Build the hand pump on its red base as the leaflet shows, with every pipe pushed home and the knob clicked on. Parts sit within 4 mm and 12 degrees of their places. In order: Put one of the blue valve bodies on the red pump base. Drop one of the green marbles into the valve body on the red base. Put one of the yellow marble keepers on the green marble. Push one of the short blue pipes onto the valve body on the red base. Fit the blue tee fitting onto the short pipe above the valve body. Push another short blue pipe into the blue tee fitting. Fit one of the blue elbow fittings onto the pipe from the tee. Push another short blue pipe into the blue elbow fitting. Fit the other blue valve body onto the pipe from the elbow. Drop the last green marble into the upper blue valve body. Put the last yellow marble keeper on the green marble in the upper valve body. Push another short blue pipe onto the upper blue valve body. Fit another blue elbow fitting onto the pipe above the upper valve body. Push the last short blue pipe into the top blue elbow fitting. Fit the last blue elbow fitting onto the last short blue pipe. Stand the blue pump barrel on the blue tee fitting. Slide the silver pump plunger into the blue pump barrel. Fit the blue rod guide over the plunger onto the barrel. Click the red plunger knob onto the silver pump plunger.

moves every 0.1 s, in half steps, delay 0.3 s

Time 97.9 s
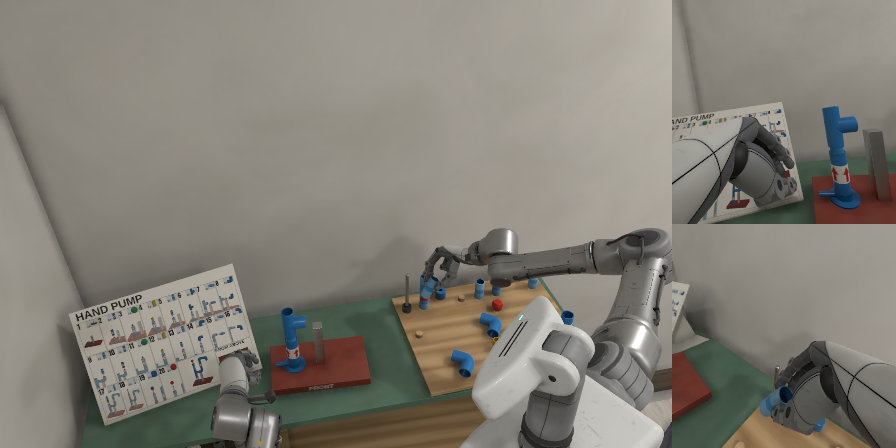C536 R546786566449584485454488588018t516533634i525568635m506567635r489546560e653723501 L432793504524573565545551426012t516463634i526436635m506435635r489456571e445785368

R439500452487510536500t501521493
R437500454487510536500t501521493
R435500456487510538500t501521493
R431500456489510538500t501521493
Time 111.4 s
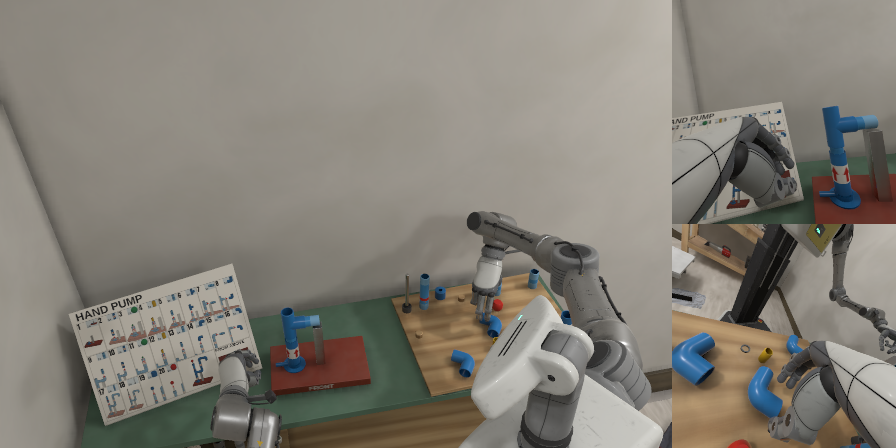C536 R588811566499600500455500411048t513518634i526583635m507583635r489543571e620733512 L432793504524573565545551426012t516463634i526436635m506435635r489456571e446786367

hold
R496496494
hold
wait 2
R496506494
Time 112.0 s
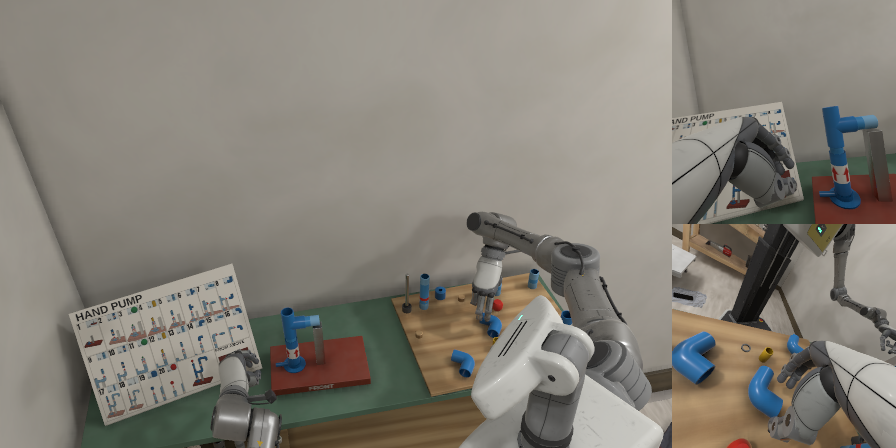C536 R587811566500600500455500411048t513518634i526583635m507583635r489543571e620733512 L432793504524573565545551426012t516463634i526436635m506435635r489456571e446786367

R494516492498500498500
R494524494
R498526496
R500526496
R500520494
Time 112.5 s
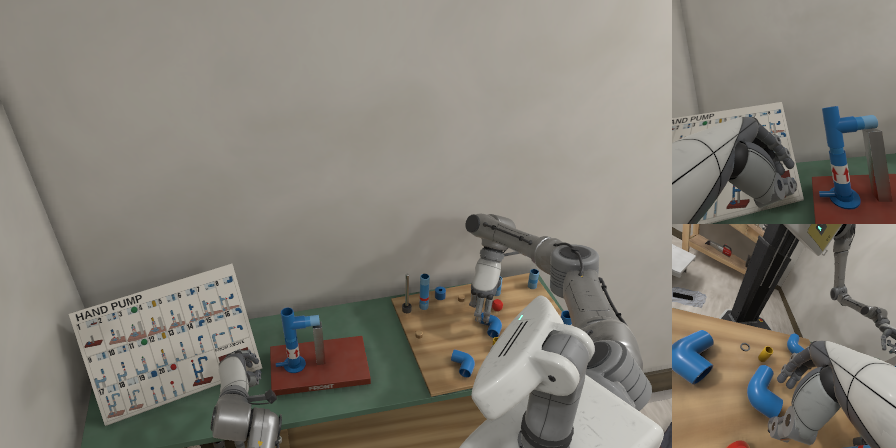C536 R587813566500600500455500411048t513518634i526583635m507583635r489543571e618734512 L432793504524573565545551426012t516463634i526436635m506435635r489456571e446786367

R500512494
R500504496
hold
hold
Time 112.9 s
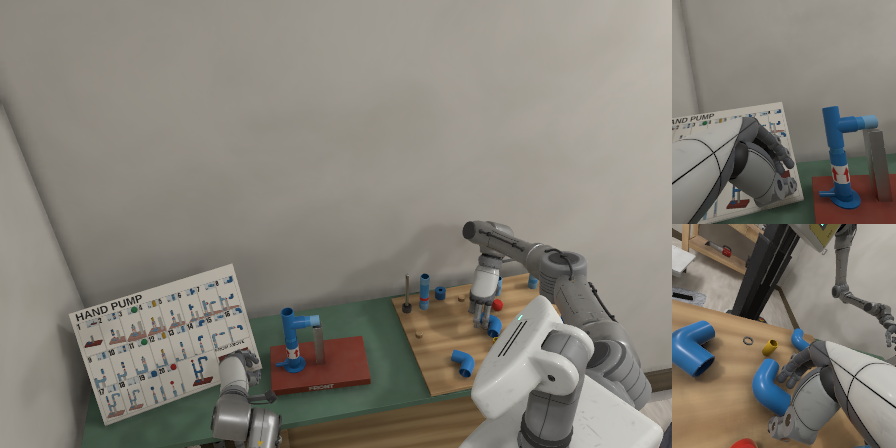C536 R587819566500600499455500411048t513518634i526583635m507583635r489543571e613739512 L432793505524573565545551426012t516463634i526436635m506435635r489456571e446786367

hold
Rt501504500i500497500m500497500
Rt501505500i500495500m500496500
Rm500496500
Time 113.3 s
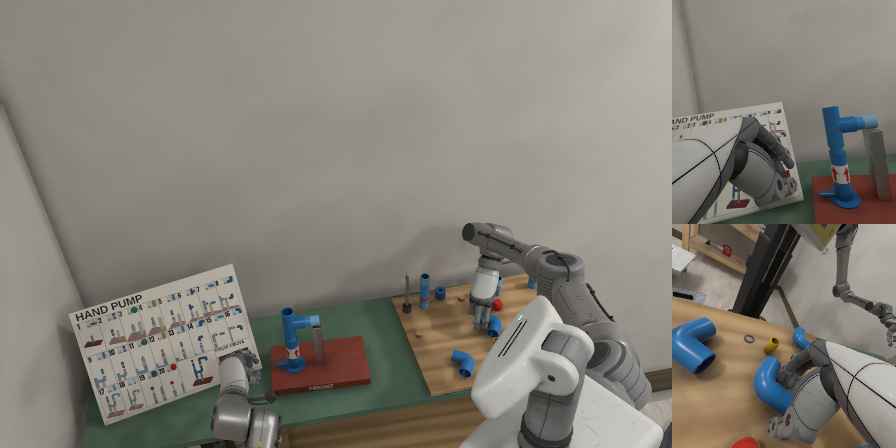C536 R587820566500600499455500411048t513519634i526583635m507583635r489543571e613739512 L432793504524573565545551426012t516463634i526436635m506435635r489456571e446786367

Rt501504500i500495500m500496500
Rt501504500i500495500m500496500
Ri500495500m500496500
Rt501503500i500495500m500496500
Rt501503500i500495500m500496500
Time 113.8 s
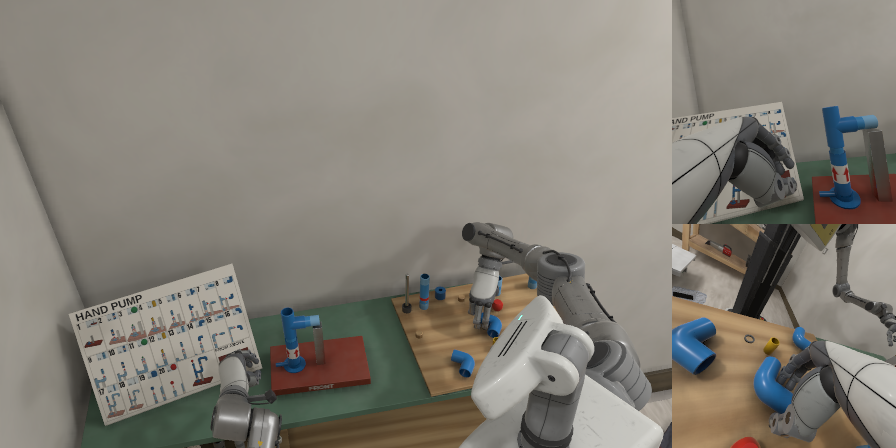C536 R587820566500600499455500411039t514523634i526577635m507579635r489543571e613739512 L432793504524573565545551426012t516463634i526436635m506435635r489456571e446786367

Rt500501500i499500500m500496500
Rt500499500m500496500
Rt500501500i499498500m500501500
Rt501512498i500493499m500497499r500500499
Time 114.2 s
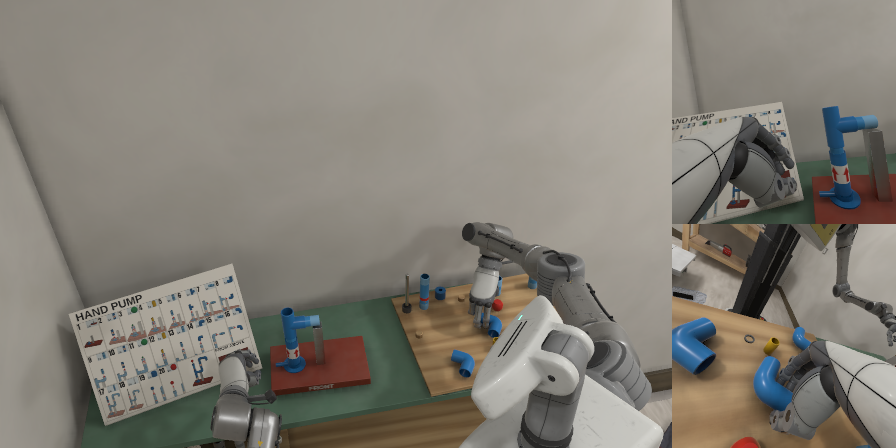C536 R587820566500600499455500411030t515526634i526572636m507574635r489543571e613739512 L432793504524573565545551426012t516463634i526436635m506435635r489456571e446786367

Rt502522494i499488497m500493497r500500497
Rt503527492i498486496m499488496
R498490494t502525492r500500497
R498478494t502525492i498485495m499487495r500500497
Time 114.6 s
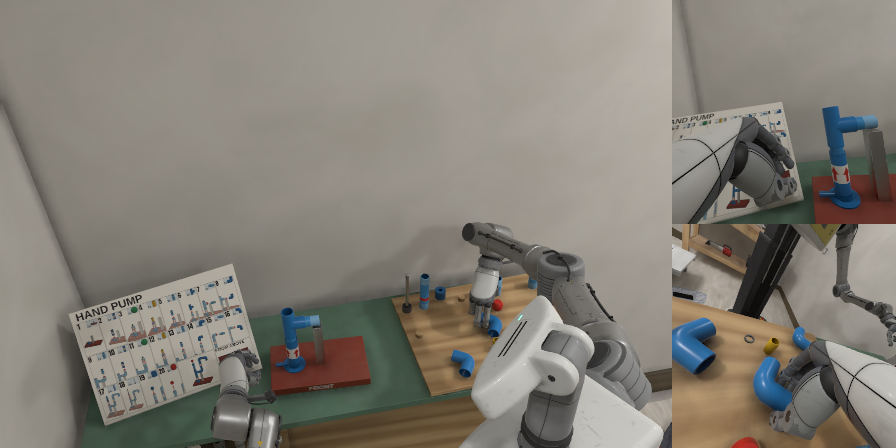C536 R587820566500600499455500411029t515527634i526571636m507573635r489543571e613739512 L432793504524573565545551426012t516463634i526436635m506435635r489456571e446786367

R494464494504502502500t502525492r500500497
R486452490510504506500t502525492r500500497e560464498
R471444481516508510500t502525492i498486496m500488496r500501497e578454494
R449440473522512515500t502525492r500501497
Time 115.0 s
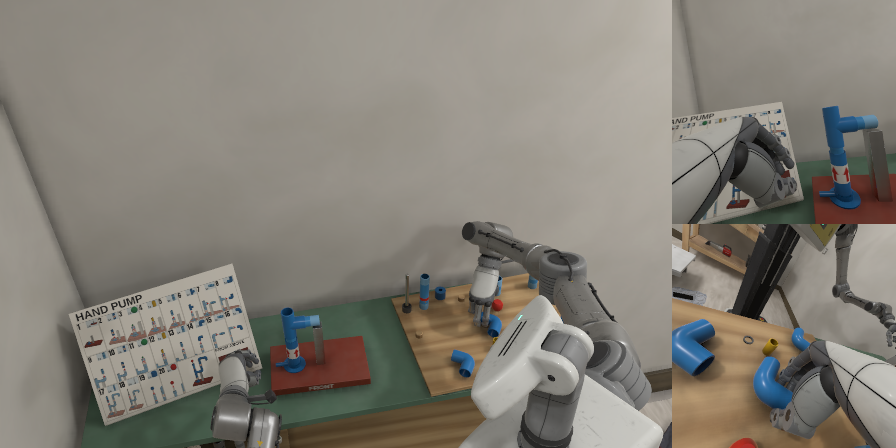C536 R586818566500600500455500411027t515528634i525571636m507572635r489543567e617736512 L432793505524573565545551426012t516463634i526436635m506435635r489456571e446786367

R433444466523514519500t502525492r500501497
R429450466525516521500t502525492
R431458468527516523500t502525492r500501498
R435464468529516523500t502525492
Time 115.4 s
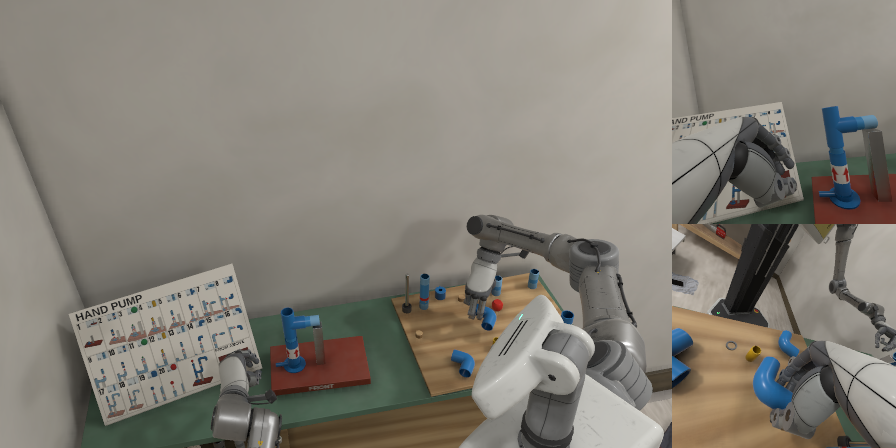C536 R578807563494599513449508415027t515528634i525571636m507572635r489544563e636726509 L432793504524573565545551426012t516463634i526436635m506435635r489456571e446785367

R437466470529516523500t502525492r500502499e538474483
R439468470527516521500t502525492
R439470470527516521500t502525492
R439474472529516521500t502525492
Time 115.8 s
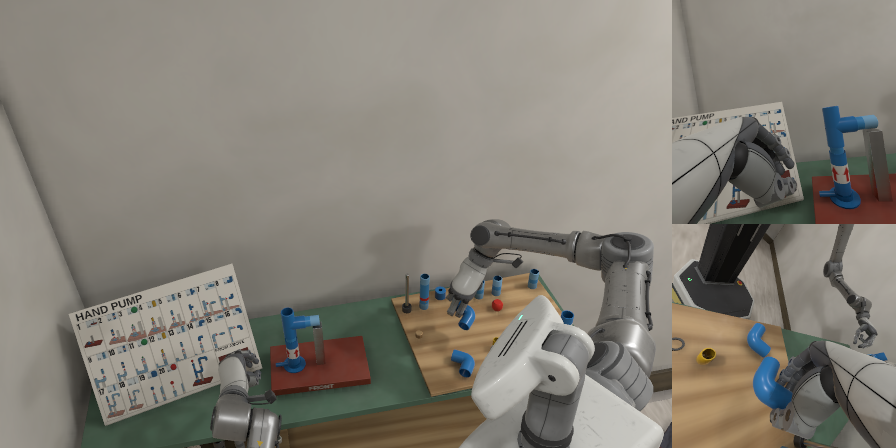C536 R565800558484594531439515422027t515528634i525571636m507572635r489545561e645722505 L432793504524573565545551426012t516463634i526436635m506435635r489456571e445785367

R439476472529516523500t502525492
R441478472529514523500t502525492
R439478470529514521500t502525492
R437480468529514521500t502525492
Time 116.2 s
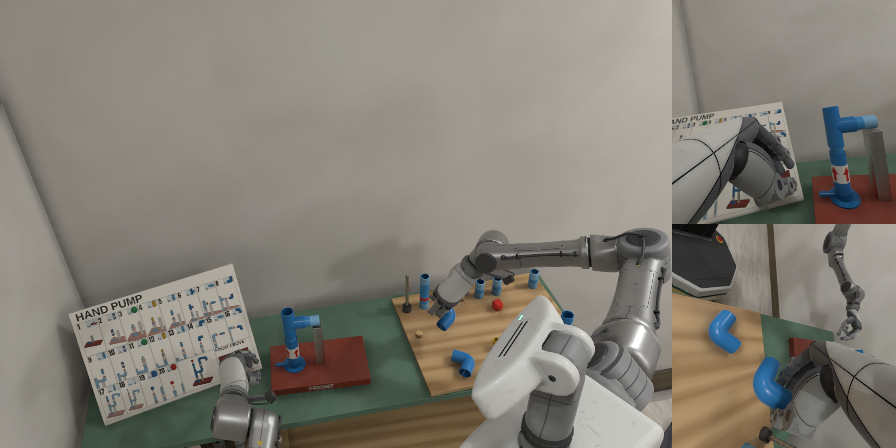C536 R550793553476581554426521436027t515528634i525571636m507572635r489547560e651718502 L432793504524573565545551426012t516463634i526436635m506435635r489456571e446785368

R435480470529514523500t502525492
R437480472531516523500t502525492
R437480474531516521500t502525492
R437480476531518521500t502525492
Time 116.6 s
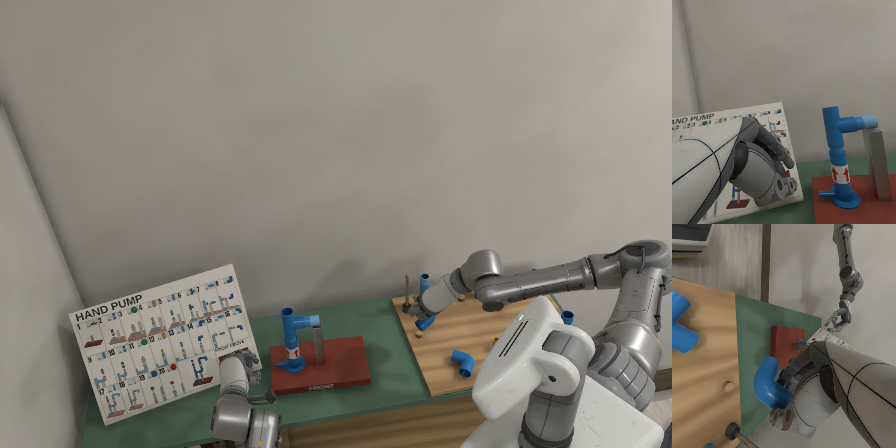C536 R537788548473565571417521448027t515528634i525571636m507572635r489547560e652733500 L432793504524573565545551426012t516463634i526436635m506435635r489456571e445785368

R435480476531518521500t502525492
R433482474531518521500t502525492
R429482474531518521500t502525492
R425482472531516521500t502525492
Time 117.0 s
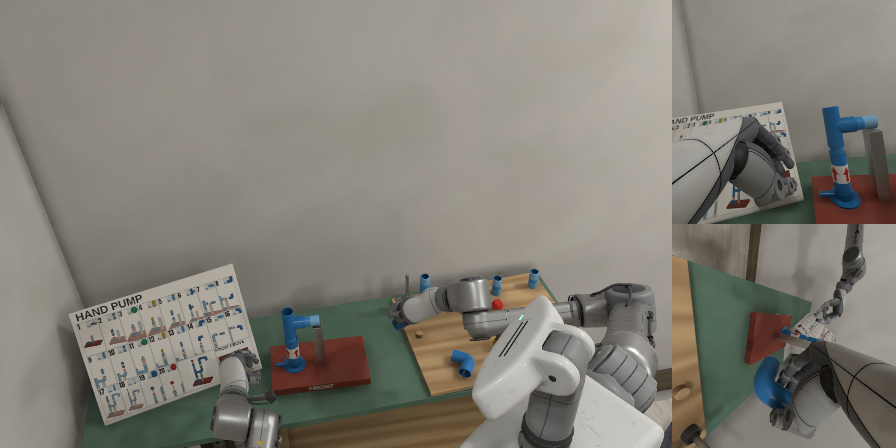C536 R526784544473548584410518461027t515528634i525571636m507572635r489547560e646753496 L432793504524573564545551426012t516463634i526436635m506435635r489456571e446785368

R419480472531516519500t502525492
R413480472531518519500t502525492
R413482474529516519500t502525492
R419486476524512515500t502525492
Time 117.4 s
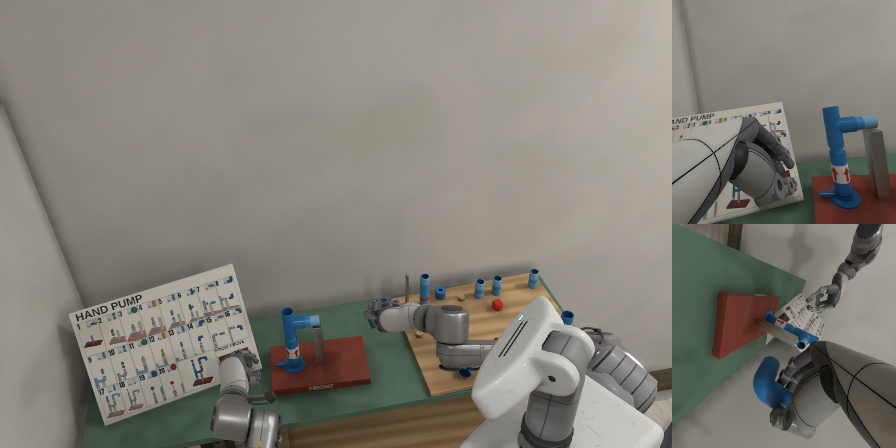C536 R511779540478525594404511475027t515528634i525571636m507572635r489547560e630778487 L432793504524573565545551426012t516463634i526436635m506435635r489456571e446785368

R434490482518510510500t502525492
R454496487t502525492
R474498491506502502500t502525492
R488498496t502525492
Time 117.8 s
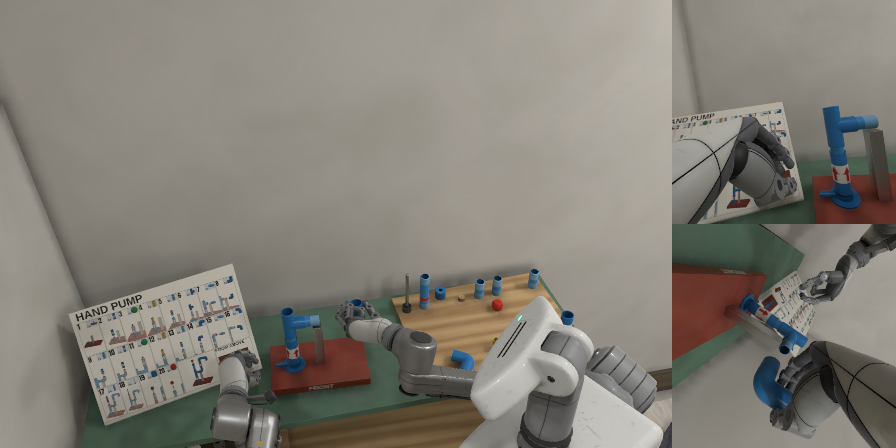C536 R494775535487505599401502487027t515528634i525571636m507572635r489547560e607793475 L432793504524573565545551426012t516463634i526436635m506435635r489456571e446785368

Rt502525492
R500498500t502525492
Rt502525492
Rt502525492
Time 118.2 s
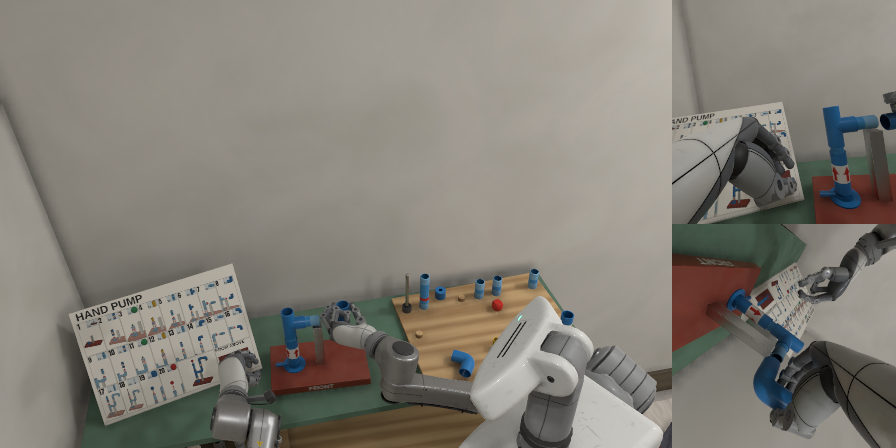C536 R487774533490500599401500490027t515528634i525571636m507572635r489547560e598796471 L432793504524572565545551426012t516463634i526436635m506435635r489456571e446785368

Rt502525492
Rt502525492
Rt502525492
Rt502525492
Rt502525492
R504498500t502525492
Rt502525492
Rt502525492
Rt502525492
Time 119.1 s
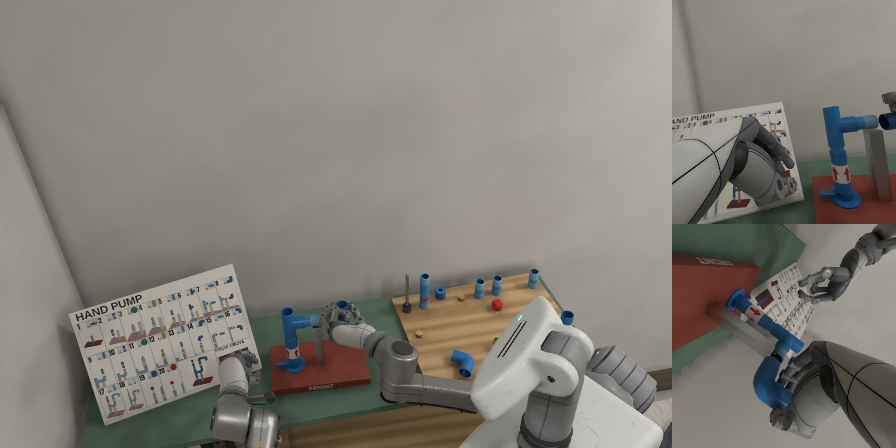C536 R487774533490500599401500490027t515528634i525571636m507572635r489547560e598796471 L432793504524572565545551426012t516463634i526436635m506435635r489456571e446785368

Rt502525492
R502498498500500502500t502525492
R500498498t502525492
R498496498500500504500t502525492
R496494500t502525492
R498494500500500504500t502525492
R498494500t502525492
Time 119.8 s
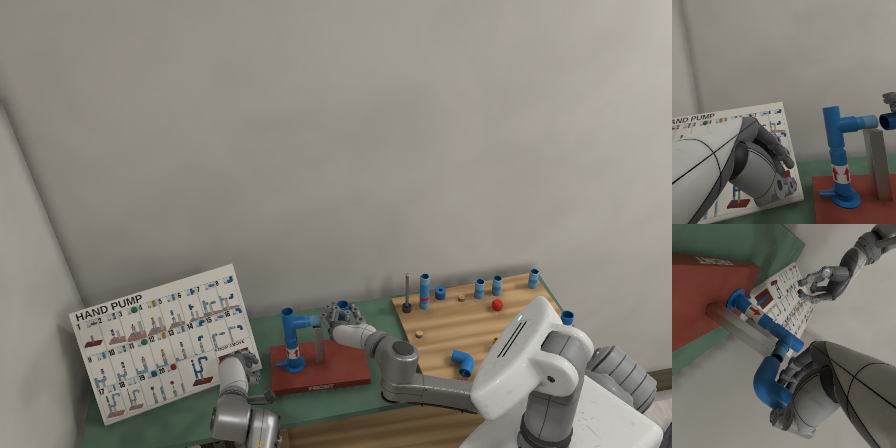C536 R487774533490500599401499490027t515528634i525571636m507572635r489547560e598796471 L432793504524572565545551426012t516463634i526436635m506435635r489456571e446785368

R496496498498500504500t502525492
R492496498t501525492
R486498498t501525492
R482500498t501525492
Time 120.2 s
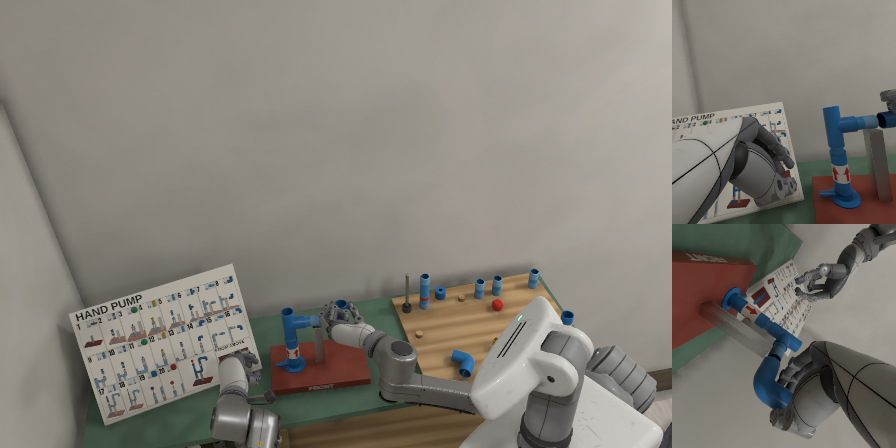C536 R486774534490500599401497490027t515528634i525571636m507572635r489547560e597796470 L432793504524572565545551426012t516463634i526436635m506435635r489456571e446785368

R482500496t501525492
R490498496t501525492
R496498498t501525492
Rt501525492
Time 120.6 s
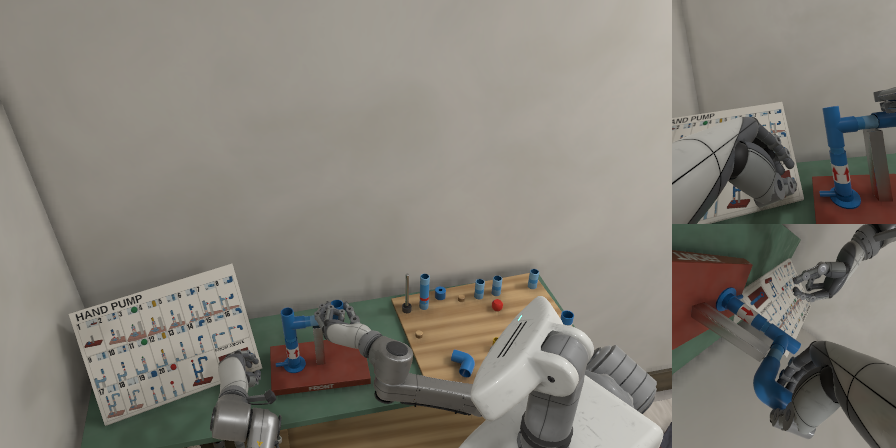C536 R483774533490500599401496490027t515528634i525571636m507572635r489547560e593796470 L432793504524572565545551426012t516463634i526436635m506435635r489456571e446785368

Rt501525492
Rt501525492
Rt501525492
Rt501525492
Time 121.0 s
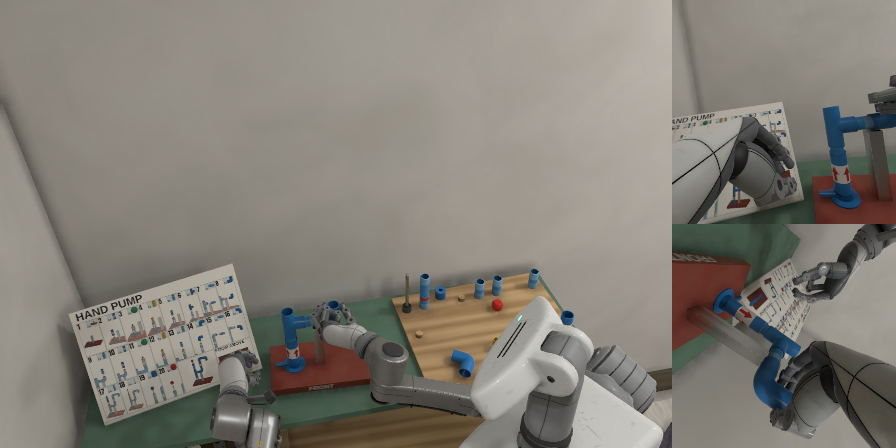C536 R481774533490500599401496490027t515528634i525571636m507572635r489547560e592796470 L432793504524572565545551426012t516463634i526436635m506435635r489456571e446785368

R496498498500500502500t501525492
R488498498500500506500t501525492
R484498498500500506500t501525492
R484498496500500506500t501525492
R486498496500500506500t502526492i499487496m499489496
R486498496t502526492i499488496
R486498496500498504500t502527492m499490496
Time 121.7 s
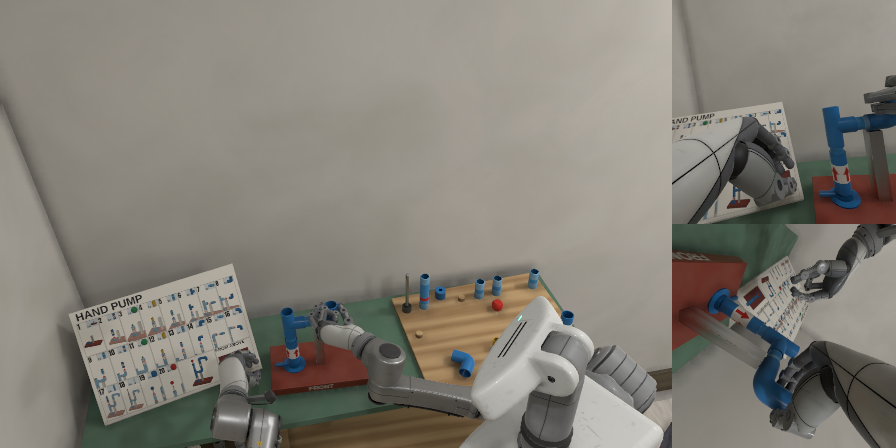C536 R479774533490500599401493490027t515528634i525570635m507571635r489547560e590797469 L432793504524572565545551426012t516463634i526436635m506435635r489456571e446785368

R488498496t502527492
R492500496t502527492i498490497
R494500496t502528491
R494500496t502528492m499492497
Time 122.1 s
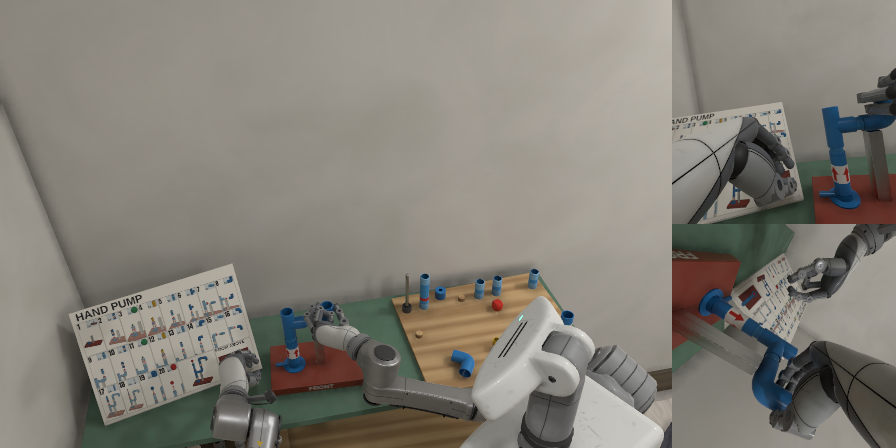C536 R477774533490500599401490490027t514526634i526568635m507570635r489547560e587797467 L432793504524572565545551426012t516463634i526436635m506435635r489456571e446785368

Rt502529492
Rt503529491i499492497
Rt503529491
R496500496t503529491
R498500498502498502500t503529491
R502502498504496502500t502522494i499494498m500494498
Rt500507499i500498500m500498500
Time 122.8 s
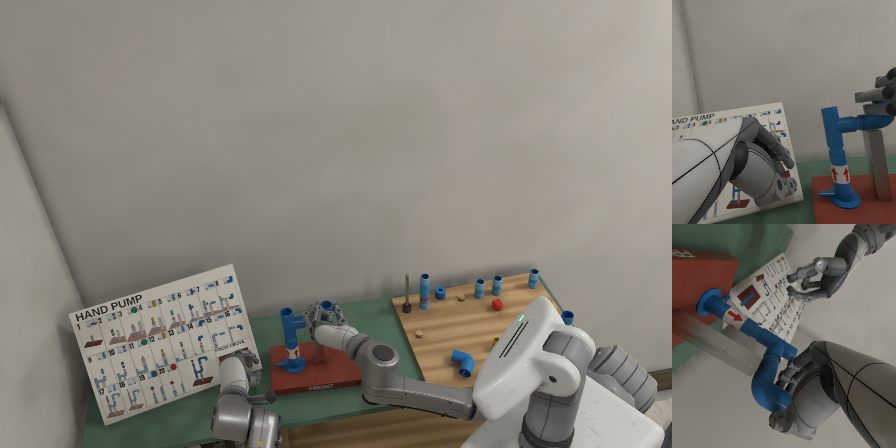C536 R476774533490500599401490490027t514525634i526567635m507569634r489547560e587797467 L432793504524572565545551426012t516463634i526436635m506435635r489456571e446785368

Rt500499500i500499500m500500499
R498500498500500502500t500499500i500501500m500501500
hold
R502498498t500501500i500502500m500502501
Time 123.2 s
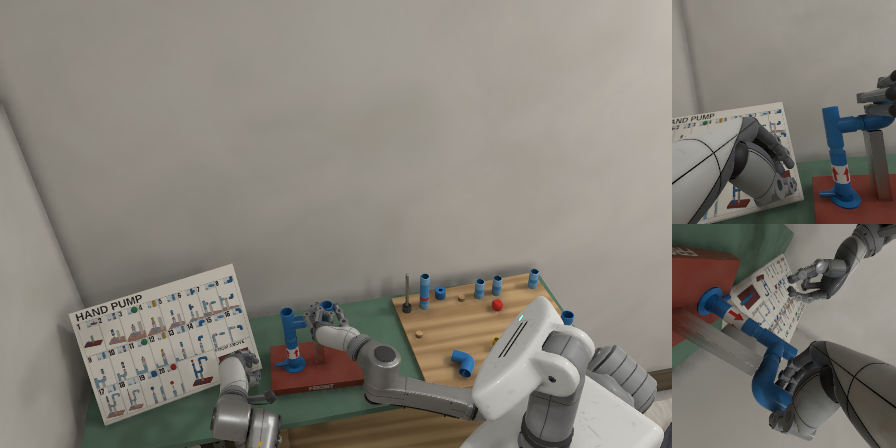C536 R476774533488498599401489488029t514523635i526568635m507570635r489547560e588797467 L432793504524572565545551426012t516463634i526436635m506435635r489456571e446785368

Rt500499500i500503500m500503500
Rt500497499i500509500m500507500r500499503
Rt499495499i500512500m500510500r500499506
Rt499495499i500512500m500511500
Rt500498500i500508501r500499506
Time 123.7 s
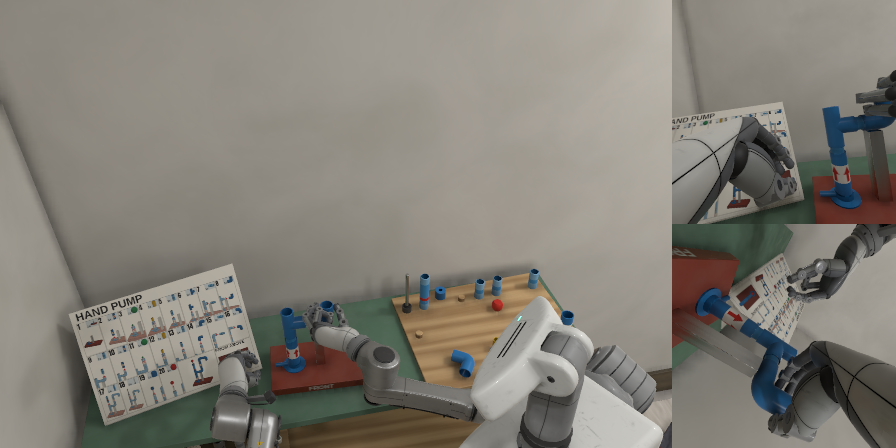C536 R476774533489498599401489488033t514521635i526569635m507572635r489547560e588797467 L432793504524572565545551426012t516463634i526436635m506435635r489456571e446785368

Rm500504500r500498505
R502498496r500498504
R504498482t500501500
R507498464t501503500i499497499m500499500r500500501
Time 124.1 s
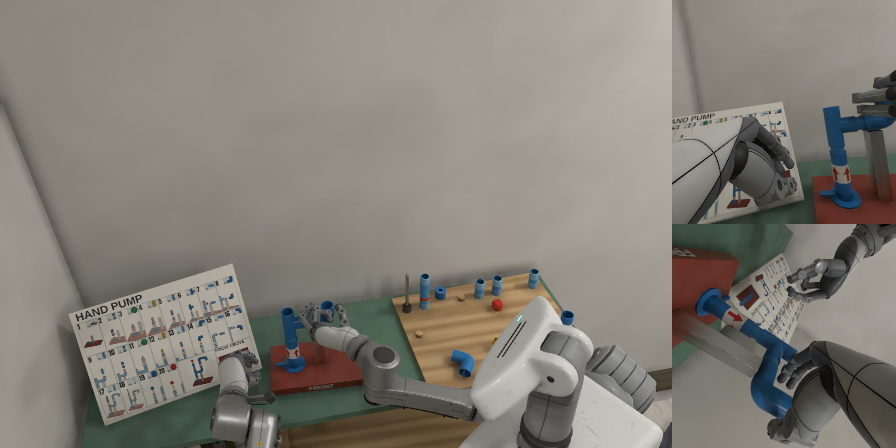C536 R476774533489498599401489488052t513516634i526584635m507584635r489545568e588797467 L432793504524572565545551426012t516463634i526436635m506435635r489456571e446785368

R509498448498500502500t501505500i499494499m500496500r500500501
R516502440494502502500t501505500i500495500
R538510435488504504500t501504500i500497500m500496500
R564522436482508504500t500502500i500500501m500499500
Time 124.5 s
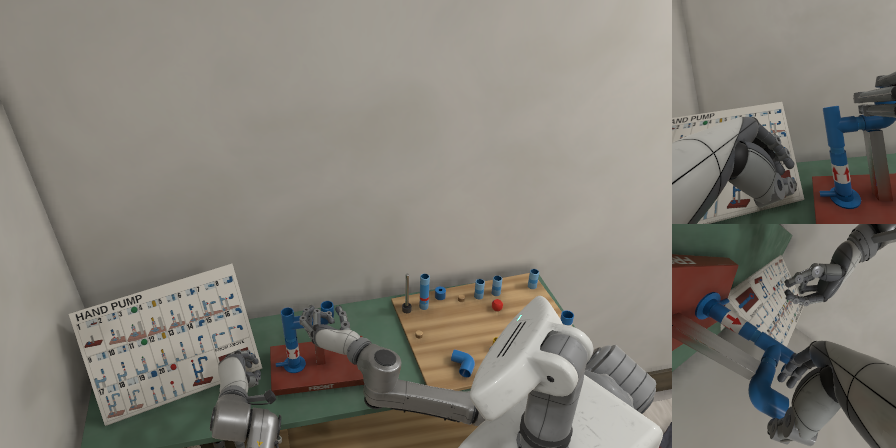C536 R477774529488498599401489488051t513517634i526584636m507585635r489544571e588798465 L432793504524572565545551426012t516463634i526436635m506435635r489456571e446785368

R585528448476508505500t501510498i499496499m500496499r500500498e555528448
R599530469474510505500t500501500i500499500m500498500r500499500e567522456
R606530493472512507500t500507499i500496499m500496499r500500499e571514464
R610528509468512507500t499496501i501501501m500500501r500500501
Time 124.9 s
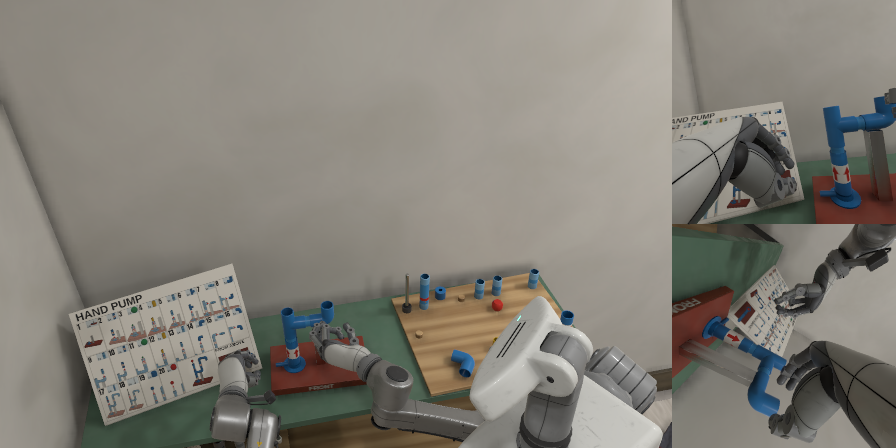C536 R484777516491506599401486492041t514522634i526579635m507580635r489544571e593804456 L432793504524572565545551426012t516463634i526436635m506435635r489456571e446785368

R609522525466512507500
R607518535466514507500
R603514545464514507500i500501500
R599512553464514509500
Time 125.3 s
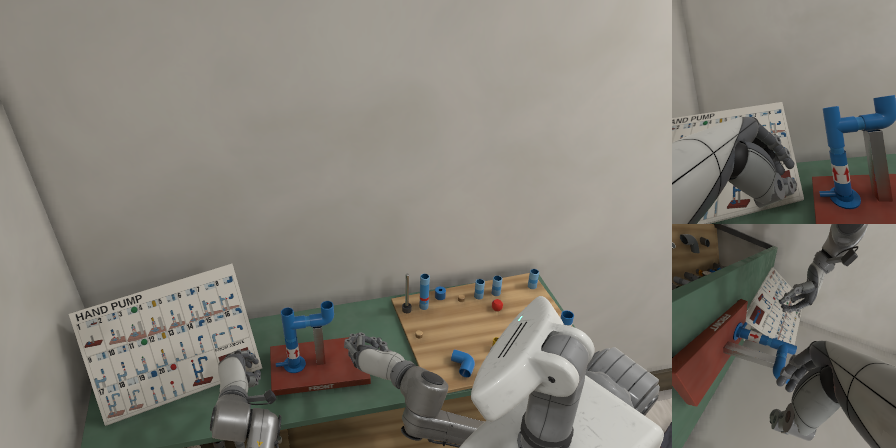C536 R509785514497530595402480503034t515526634i526577635m507577635r489543571e613807447 L432793504524572565545551426012t516463634i526436635m506435635r489456571e446785368

R594508559464514509500
R590504563462514507500
R586502566462512507500
R584500570464512507500
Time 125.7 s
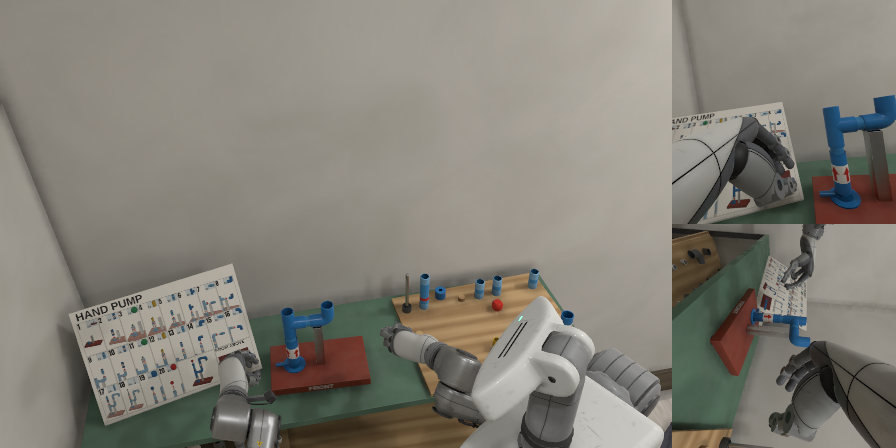C536 R530789524503554584404477517038t514523634i526578636m507578635r489543571e625804450 L432793504524572565545551426012t516463634i526436635m506435635r489456571e446785368

R580498574464514507500
R578498578464514507500
R576498582464512509500
R576498586464512509500
